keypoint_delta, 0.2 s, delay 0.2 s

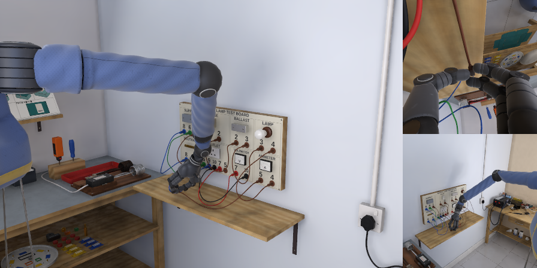R -122 716 1833, -46 84 29, -78 -23 -58, 0, tips 0 -11 159, 15 15 160, -15 3 158. Base. Camera 1577, 0 24 97, 100 1 0

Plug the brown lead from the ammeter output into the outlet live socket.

R519476473499494515490489515t500509494i500490495m500497498 B500500500
